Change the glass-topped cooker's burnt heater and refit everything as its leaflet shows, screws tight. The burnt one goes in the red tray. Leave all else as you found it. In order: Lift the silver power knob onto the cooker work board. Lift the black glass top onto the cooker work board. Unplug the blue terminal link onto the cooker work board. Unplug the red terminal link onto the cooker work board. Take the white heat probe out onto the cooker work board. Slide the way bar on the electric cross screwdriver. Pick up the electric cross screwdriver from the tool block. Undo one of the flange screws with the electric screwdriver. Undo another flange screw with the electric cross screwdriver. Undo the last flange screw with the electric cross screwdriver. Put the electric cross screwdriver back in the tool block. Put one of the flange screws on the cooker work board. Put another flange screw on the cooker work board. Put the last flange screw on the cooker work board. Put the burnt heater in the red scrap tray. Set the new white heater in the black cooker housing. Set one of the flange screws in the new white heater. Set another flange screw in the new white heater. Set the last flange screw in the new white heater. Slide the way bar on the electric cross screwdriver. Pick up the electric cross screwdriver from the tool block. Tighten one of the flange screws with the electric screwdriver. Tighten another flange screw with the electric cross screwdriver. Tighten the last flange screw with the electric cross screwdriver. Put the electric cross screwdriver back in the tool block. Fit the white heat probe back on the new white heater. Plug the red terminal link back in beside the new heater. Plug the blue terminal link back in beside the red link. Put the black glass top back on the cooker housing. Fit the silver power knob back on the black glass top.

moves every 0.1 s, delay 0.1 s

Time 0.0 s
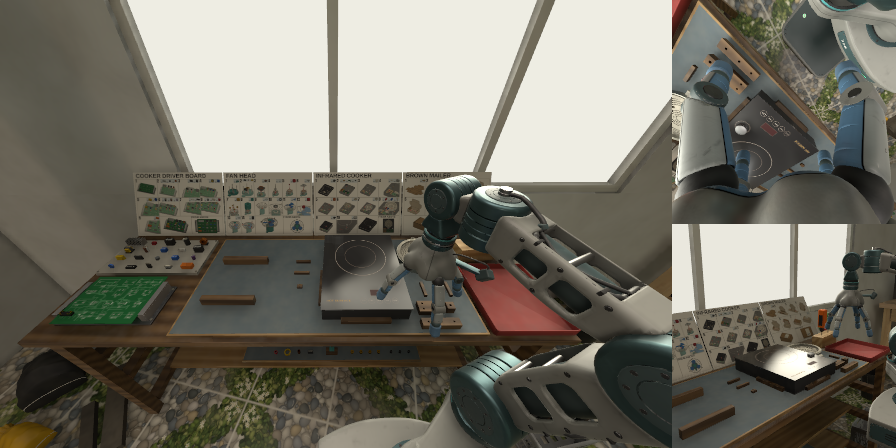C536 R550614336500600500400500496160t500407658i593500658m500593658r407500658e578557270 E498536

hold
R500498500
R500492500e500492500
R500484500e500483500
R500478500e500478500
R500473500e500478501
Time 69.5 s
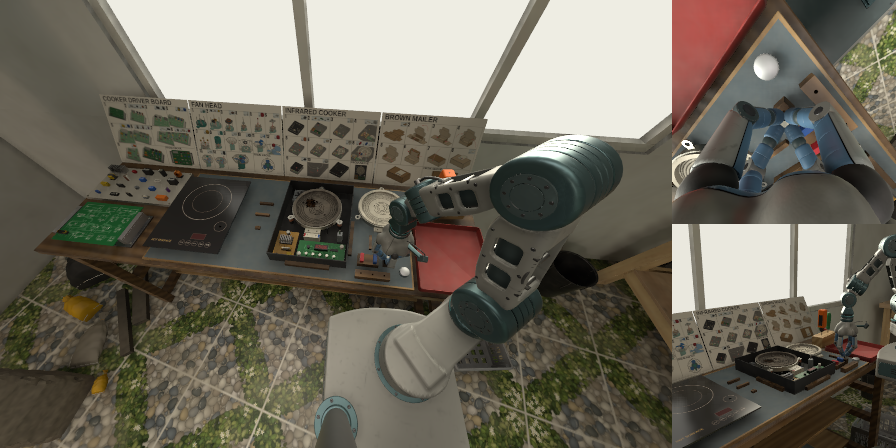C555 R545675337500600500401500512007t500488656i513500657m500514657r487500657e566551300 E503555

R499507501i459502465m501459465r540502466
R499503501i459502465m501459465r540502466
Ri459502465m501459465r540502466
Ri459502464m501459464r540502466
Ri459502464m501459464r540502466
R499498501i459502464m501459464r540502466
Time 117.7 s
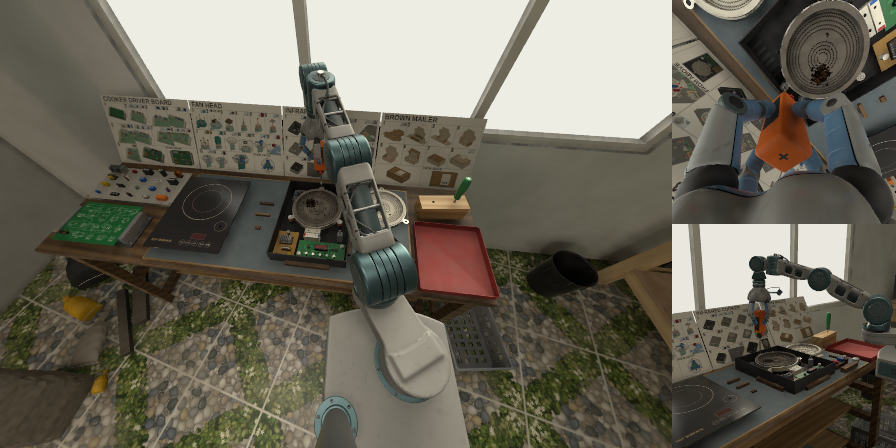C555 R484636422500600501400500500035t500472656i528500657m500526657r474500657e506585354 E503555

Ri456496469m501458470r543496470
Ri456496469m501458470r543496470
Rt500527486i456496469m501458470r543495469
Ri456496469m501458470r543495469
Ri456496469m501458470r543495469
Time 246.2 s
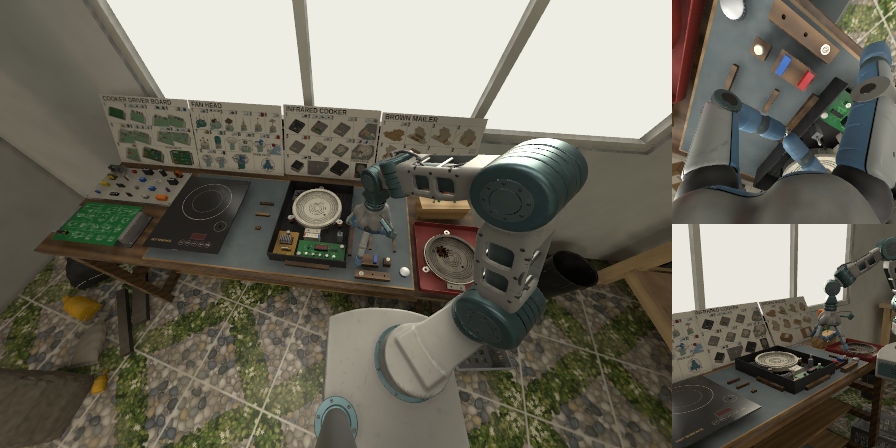C555 R525661354501600502406500533003t500489628i616500645m500512627r384500644e560555304 E503555

R471504545499495501500
R471504545498495501500i503500498
R472503545499496501500
R471504545499496501500
R471504545499496501500
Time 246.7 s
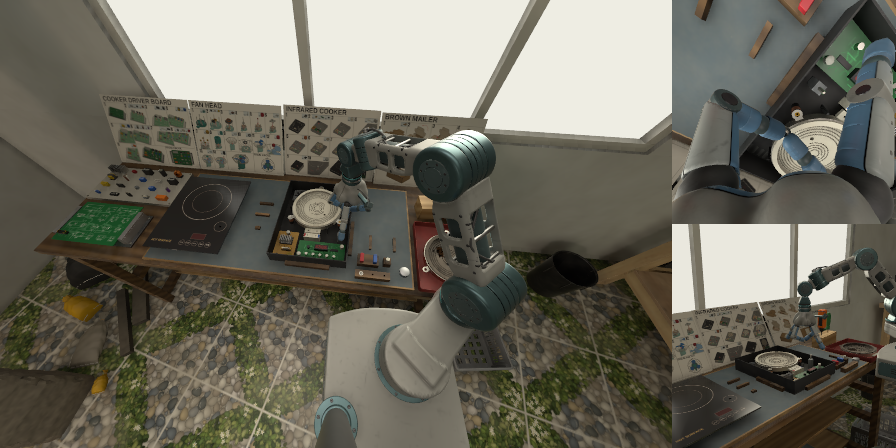C555 R510662378500600498403500525003t500489628i619500643m500512627r383500644e547566325 E503555

R471504545499496501500
R472503545499496501500
R471503544499495501500
R472506543499496500500
R474509541499497500500
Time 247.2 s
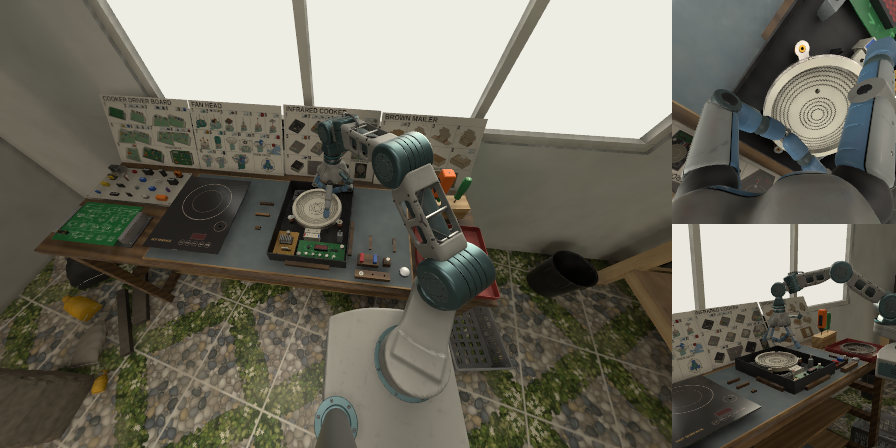C555 R495664401499600494401500517003t500489628i620500642m500512627r383500644e532580346 E503555

R479513536499497501500
R486518528
R491521521
R494520515
R497515510
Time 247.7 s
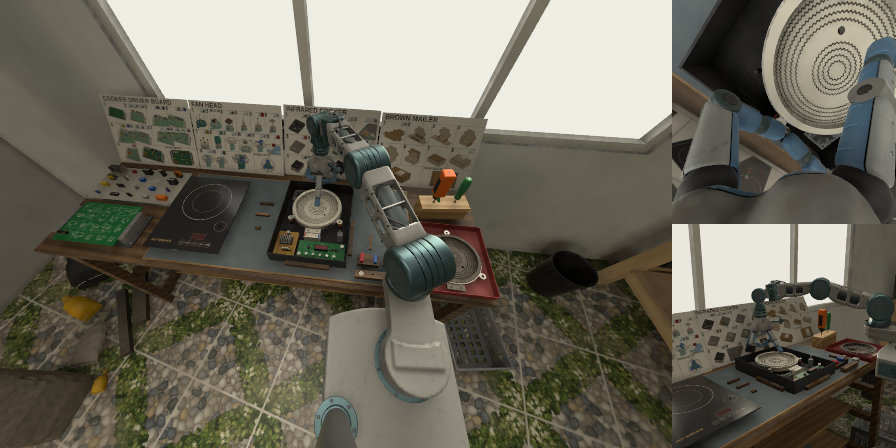C555 R485672418499600491401500513003t500489628i620500642m500512627r383500644e518598360 E503555

R499507505501500500500
hold
hold
R500500501
hold
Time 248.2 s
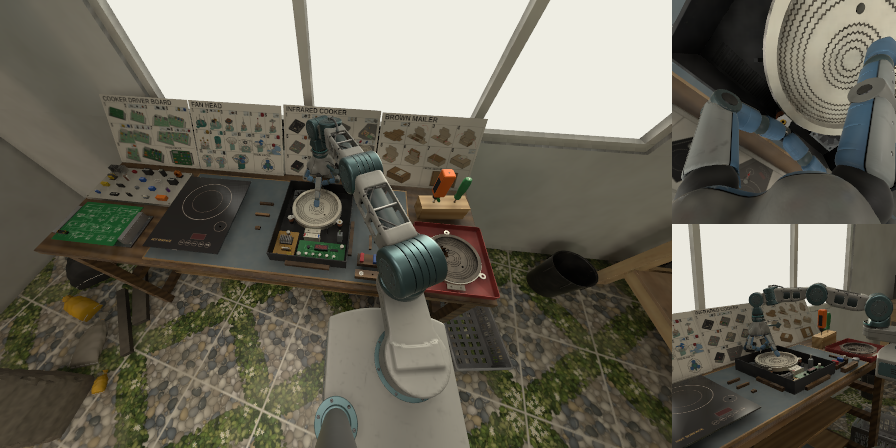C555 R484676421498600492401500513003t500489628i620500642m500512627r383500644e516602362 E503555

hold
R501504499
R502508499
R502509501
R500506501
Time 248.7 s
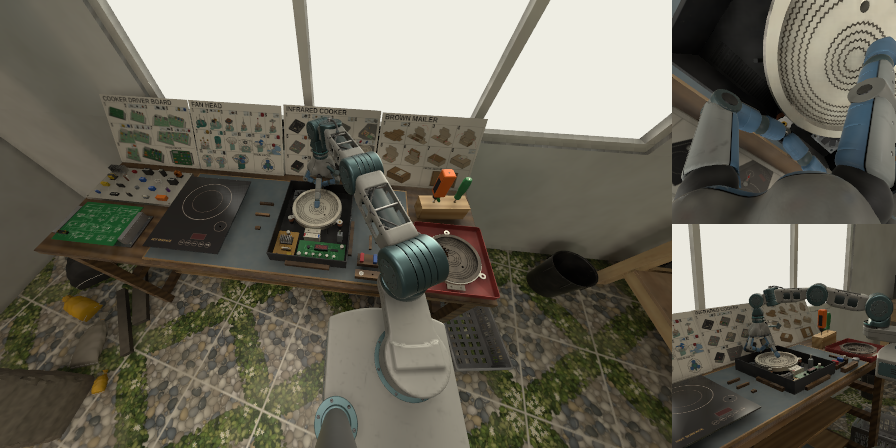C555 R485678421498600492401500513003t500489628i620500642m500512627r383500644e516604362 E503555

hold
R500500500
hold
hold
R499501501
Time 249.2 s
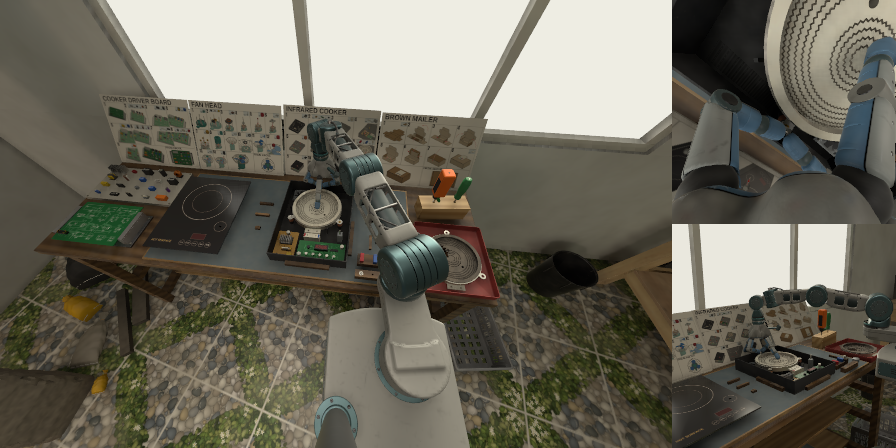C555 R485679421498600492401500513003t500489628i620500642m500512627r383500644e516604362 E503555

R499502501
R499503501
R499502501
R500502501
R500502500
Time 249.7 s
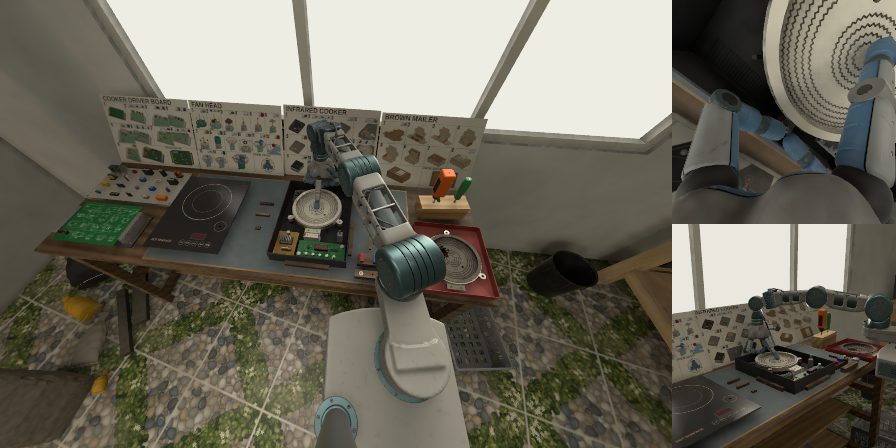C555 R484680421499600492401500513003t500489628i620500642m500512627r383500644e515605362 E503555

R501502500
hold
hold
R500501501
hold
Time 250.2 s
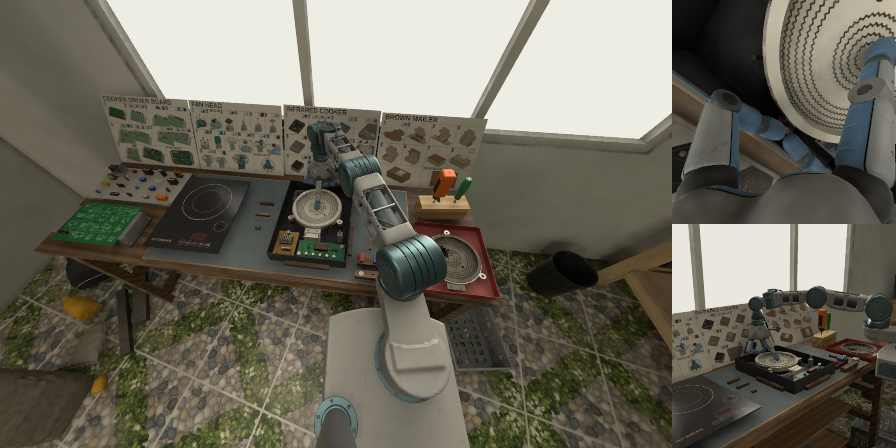C555 R484681421499600492401500513004t500489628i620500642m500512627r383500644e515606362 E503555

R500501500
hold
hold
Ri501500499m500499500r499500500
Rt500498500m500501500r498500498
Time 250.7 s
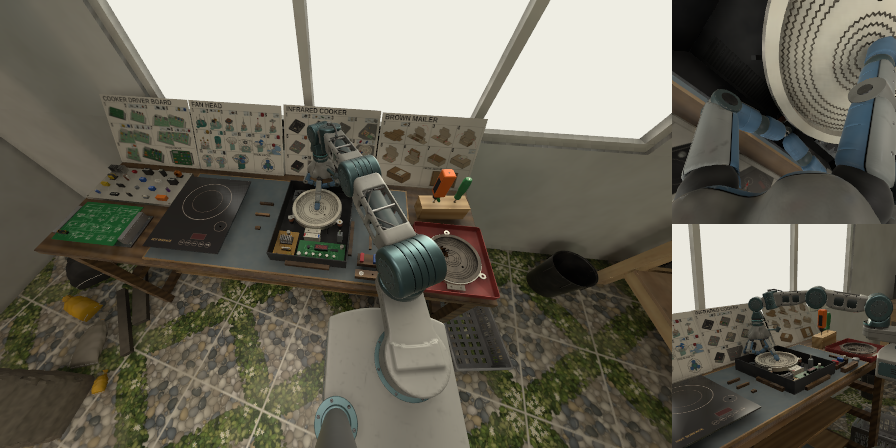C555 R484681421498600492401500513004t500489627i620500642m500512627r383500644e515606362 E503555

Rt500495500i504500496m500504500r496500496
Rt500493500i503500497m500506500r495500495
Rt500494500m500506500
R500500500i501500499r497500497
hold
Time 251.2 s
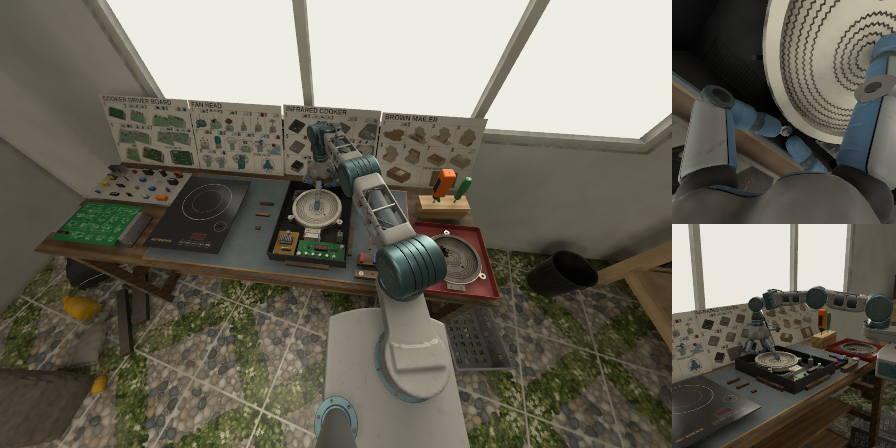C555 R484681421498600492401500513016t500482627i623500639m500518627r377500639e515606362 E503555

hold
R500499500
R500494500
R500487500
R500478500
R501471498
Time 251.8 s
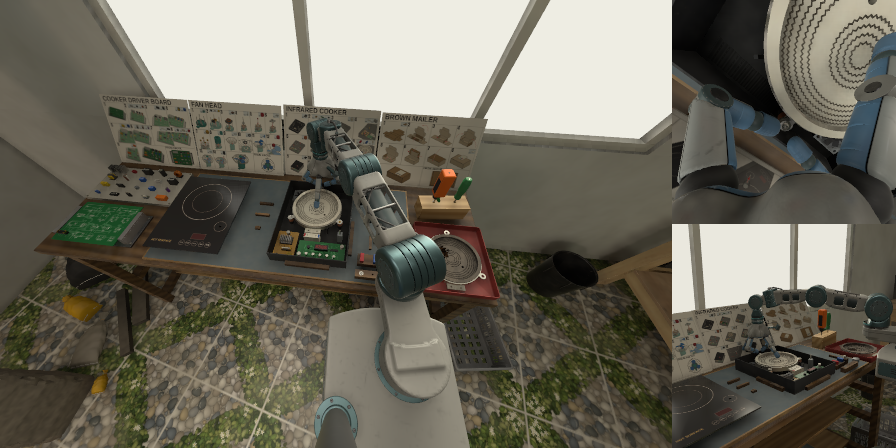C555 R484677421498600492401499513018t500481627i624500638m500519627r376500638e515604362 E503555

R503462492
R507460485501499500500
R511472477
R513488469501499500500e524466476
R514496465
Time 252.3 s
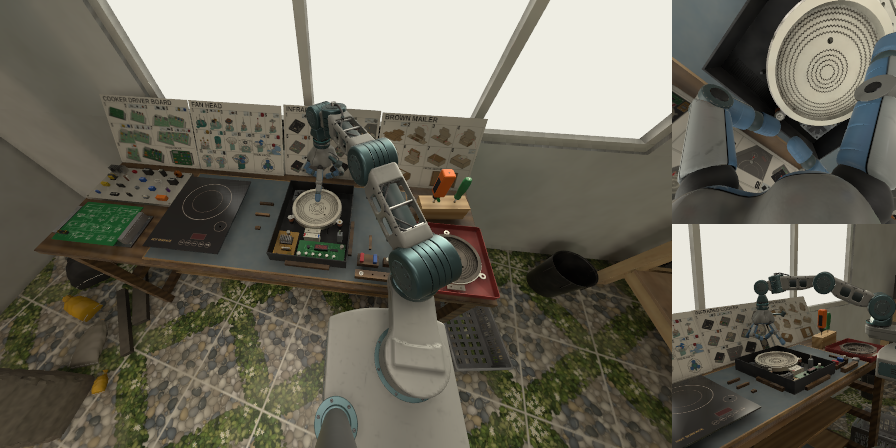C555 R488661412499600494401499512018t500481627i624500638m500519627r376500638e524586354 E503555

R516498459501499500500
R520500453502499500500
R521501450502499500500
R520502449502499500500
R520502450501499499500
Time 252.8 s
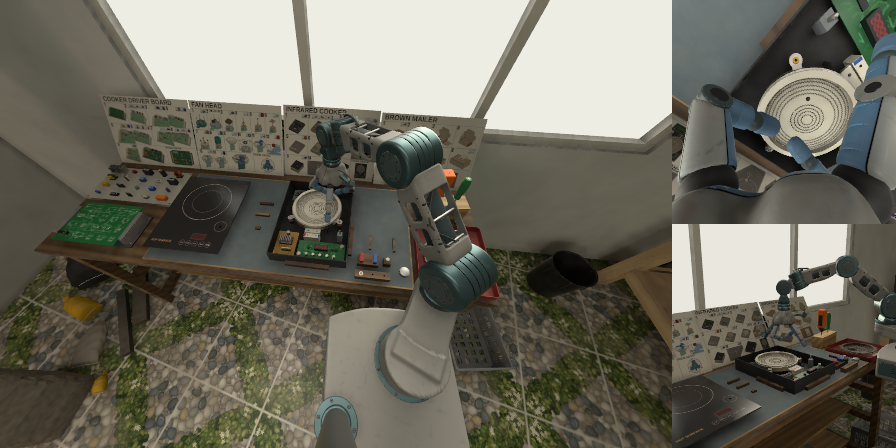C555 R497661391499600498401499511019t500481627i624500638m500519627r376500638e535572339 E503555

R521502450501499499500
R521502450501499500500
R520502450502498500500
R520501450
R520501450501499499500e522487462
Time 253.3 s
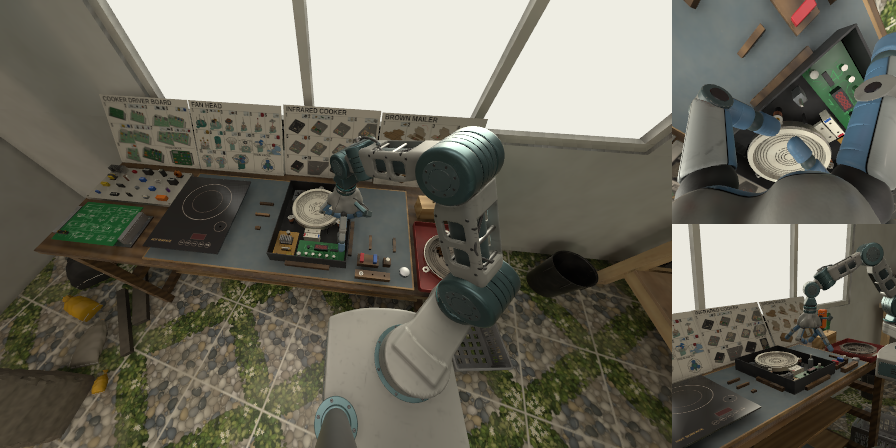C555 R507662365499600503400499508019t500481627i624500638m500519627r376500638e547560318 E503555

R521502450502499499500
R521503450
R518508452501499500500
R516516454501499500500
R513526461
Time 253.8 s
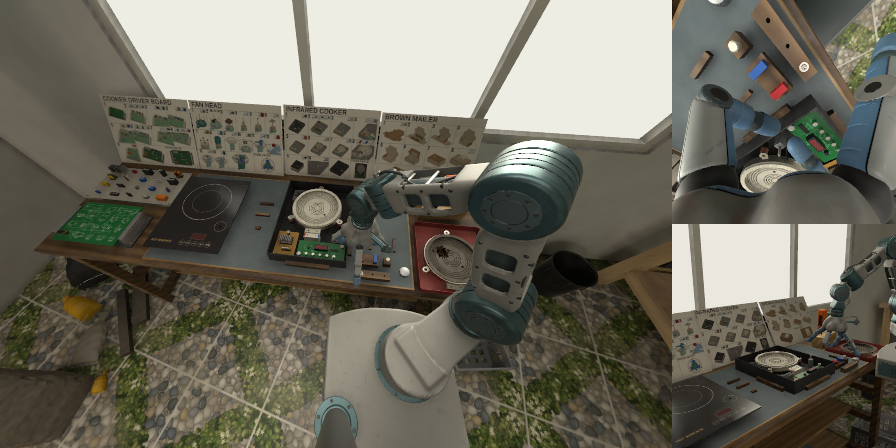C555 R518665338499600507400499506019t500481627i624500638m500519627r376500638e558553298 E503555

R508533469
R504531480
R502523487
R501512494500499500500
R500504498
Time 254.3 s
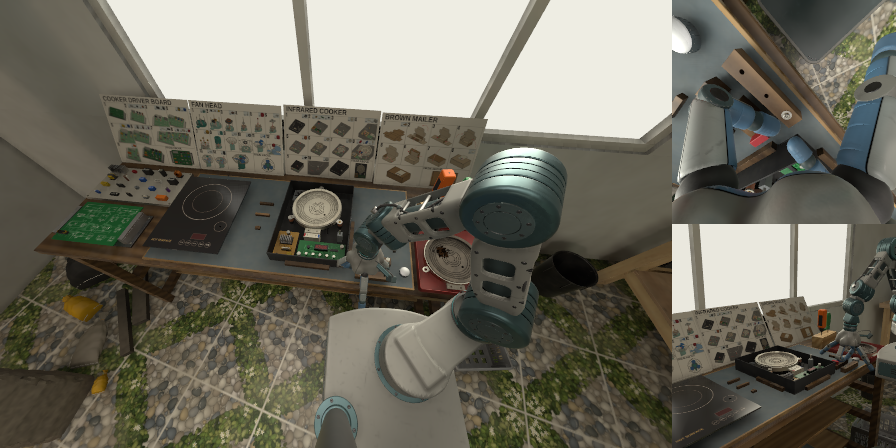C555 R521679326500600507400499506019t500481627i624500638m500519627r376500638e554554297 E503555

R499500500500500500500
hold
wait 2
R501509500
R501518499
R501519499
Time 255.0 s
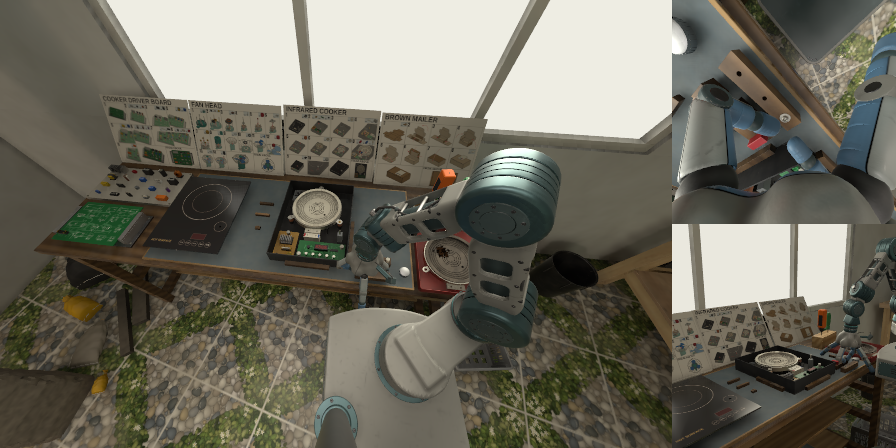C555 R521681326500600508400499506019t500481627i624500638m500519627r376500638e552555298 E503555

R500514499
R500507500
R500503500
hold
Rt500499502m500501502
hold
Rt500504502m500496502
hold
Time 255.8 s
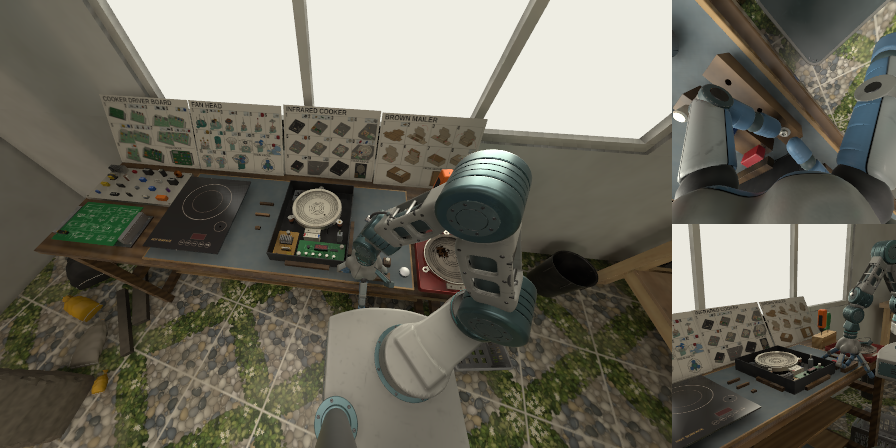C555 R521687326500600508400499506017t500482626i624500638m500518626r376500638e548558301 E503555

Rt500504501m500496501
Rt500504501m500496501
Rt500504501m500496501
Rt500499501m500501501
Rt500500499i498500502m500499499r501500501
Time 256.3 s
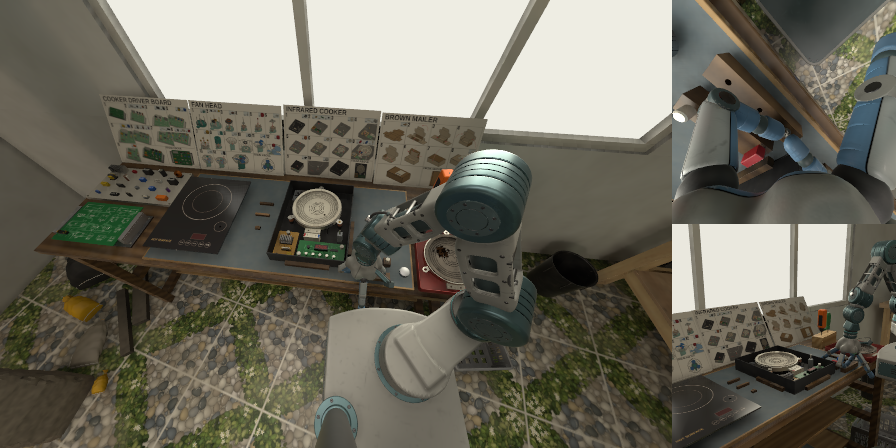C555 R521686326500600508400499506006t500488627i624500638m500513627r376500638e549558301 E503555

Rt500501498i494500505m500497497r503500503
Ri493500506r506500505
Ri493500506r507500505
Ri493500505r507500505
Ri493500505r507500505
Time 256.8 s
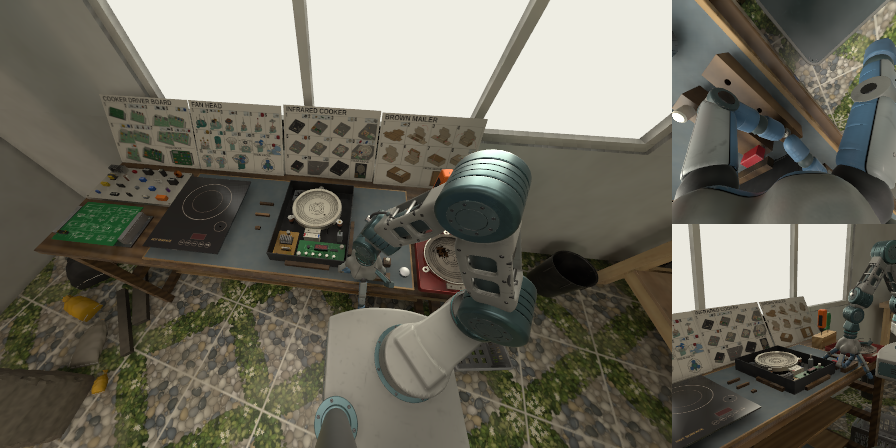C555 R521687326499600508400499506007t500487626i618500644m500513626r381500642e548558301 E503555

Ri493500505r506500504
R501501500i493500505r506500504
R501498500i493500505r505500504
R500496500
R500496500m500497498r505500503
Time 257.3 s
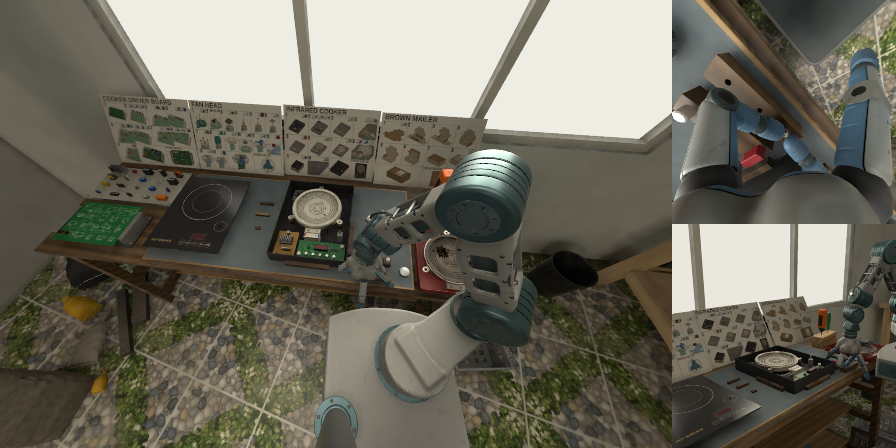C555 R521686325500600507400499506007t500487626i608500651m500513626r390500648e549558300 E503555

Ri500500499r507500504
Ri502500499r507500504
Rt500502499i500500499
Ri497500501r505500503
Ri498500501r505500503
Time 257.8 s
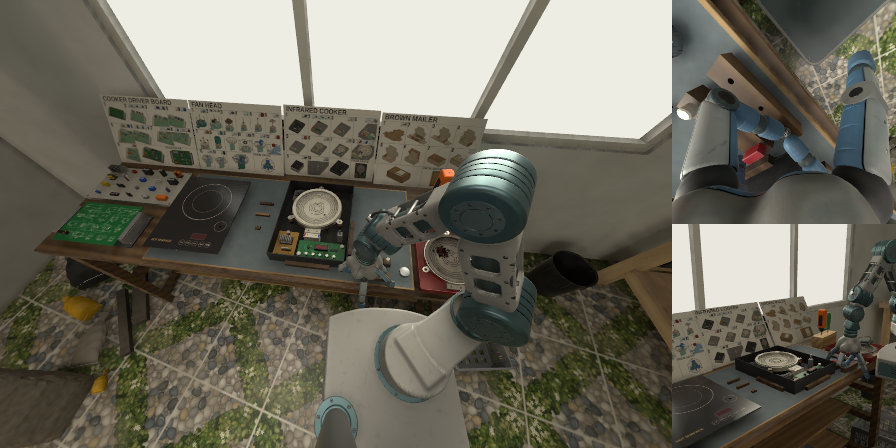C555 R521685325500600508400499506007t500487626i606500652m500513626r398500653e549557300 E503555

Ri495500503
Ri495500503m500496498
Ri497500502
hold
hold
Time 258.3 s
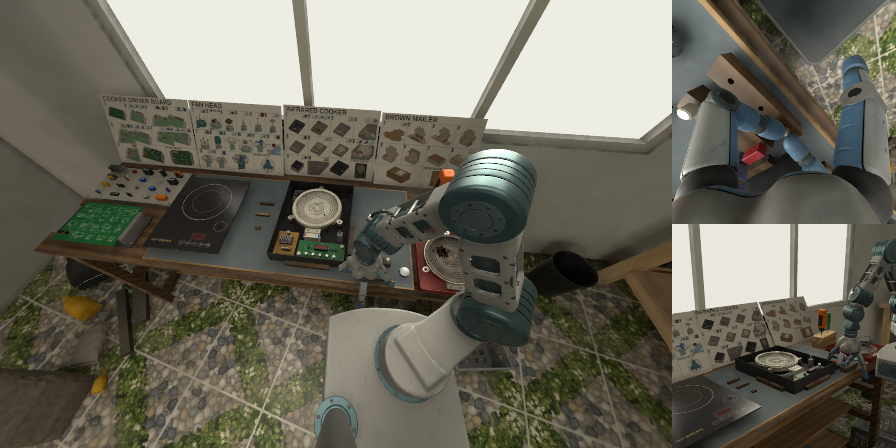C555 R521685325500600508400499506006t500487627i600500655m500513627r403500656e549557300 E503555

Rt500503498i501500499
hold
hold
R500496500i499500500m500496496
R499492500i497500501
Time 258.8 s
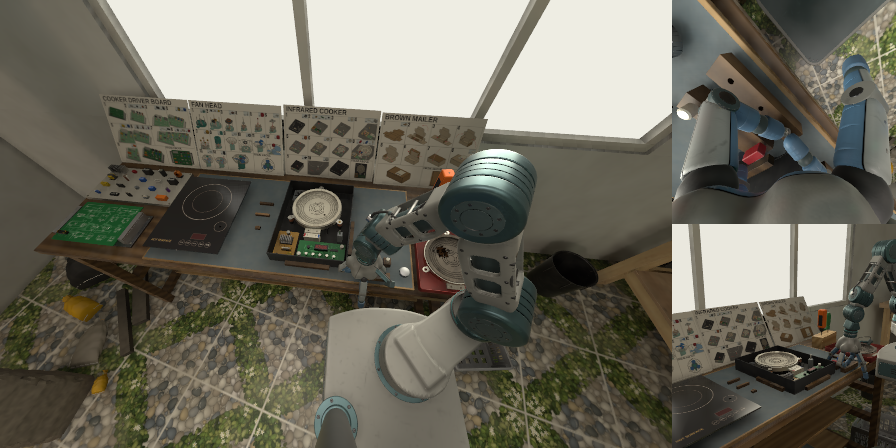C555 R521685325500600508400499506006t500488627i601500654m500513627r403500656e550557300 E503555

R497494500
R494499501
R495503501
R498506500
R500505500
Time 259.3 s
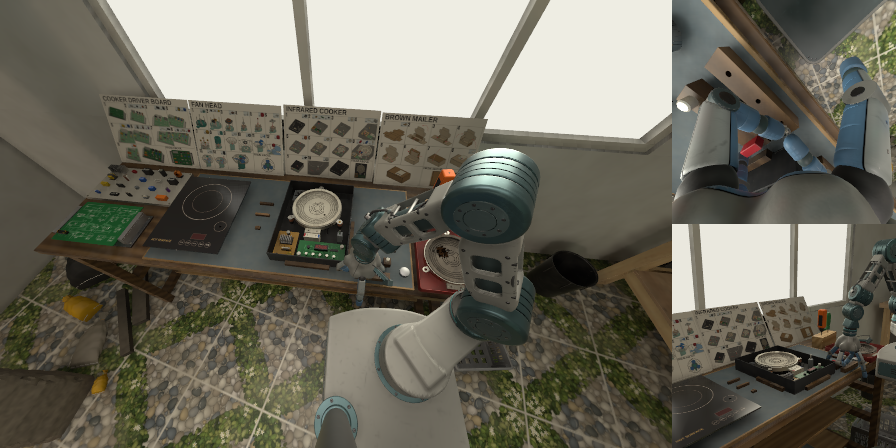C555 R520684326500600508400499506006t500488627i598500655m500513627r403500656e550557299 E503555

R500502500t500501501i501500499m500498500r498500499
R500498500i505500498r494500497
R500495500i507500497r493500496
R500496500t500501500i507500497m500498499r493500496
R500498500
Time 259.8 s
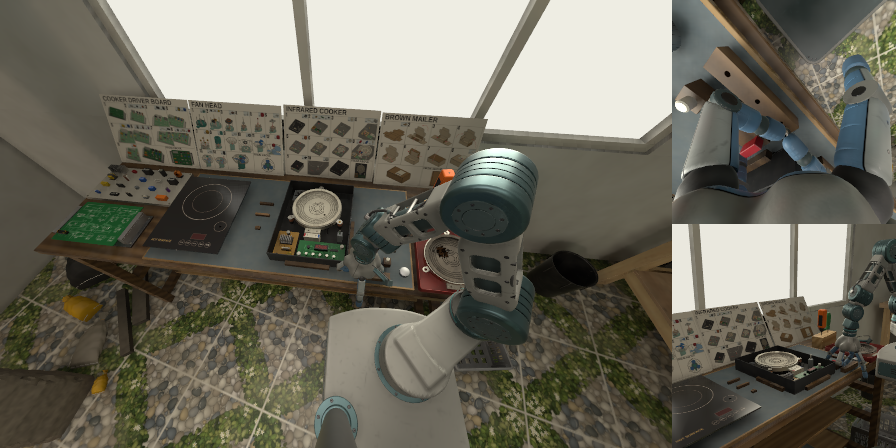C555 R519684326500600508400499506003t500489627i602500654m500511627r399500654e550556299 E503555

hold
Ri502500499m500497498r498500499
hold
R500498500i501500499
R500495500i501500499m500498498r501500501
R500489502r501500500
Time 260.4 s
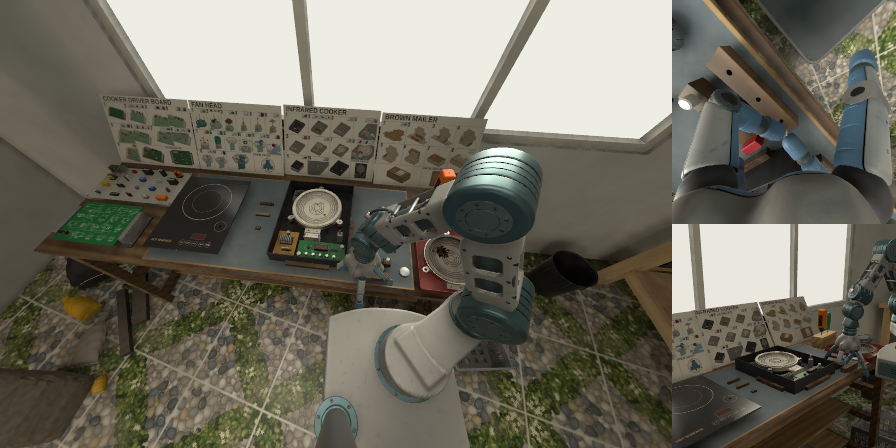C555 R519683326500600508400499506003t500489627i607500651m500511627r393500651e550556299 E503555

R499481507m500499499r499500499
R499472513i502500499r496500497
R498462519i503500498r494500497
R496460525500496500500i504500497r494500496
R493465531500490500500i505500497r495500497
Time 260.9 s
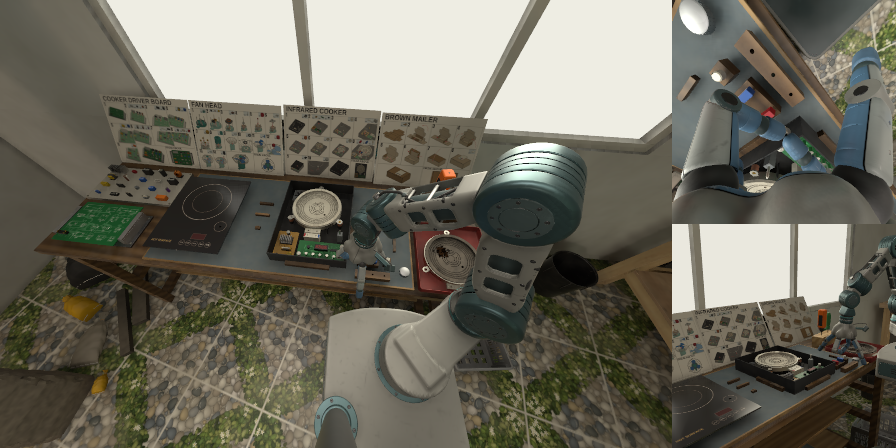C555 R519668332499600508400499505003t500489627i610500649m500511627r389500649e557552296 E503555

R491477533500486499500i504500497r496500497
R490490531500483499500i504500497
R489500528501482500500i504500497m500499500r497500498e490508515
R489503527501482500500i505500496
R490503527501481500500
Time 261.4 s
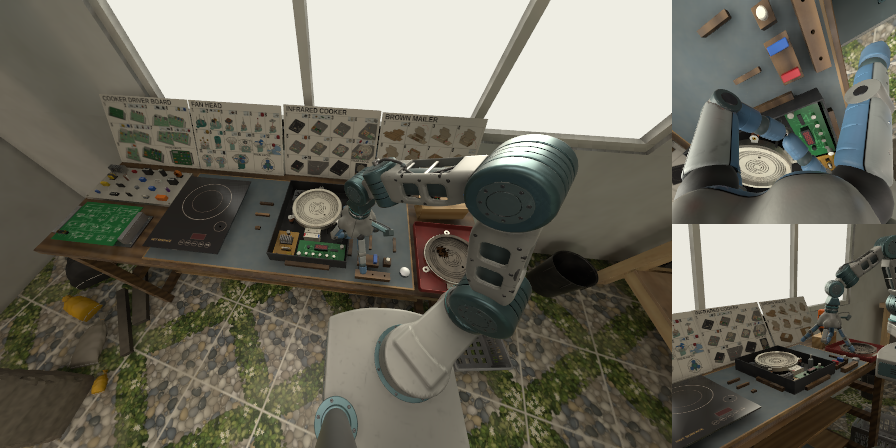C555 R514660348497600507403499477003t500489627i617500645m500512627r384500645e557552301 E503555

R490503528501481501500m500499499r498500499
R490503527501482501500r498500498
R490502526501482500500r497500498
R489502527501482500500i501500499
R490503527501482501500
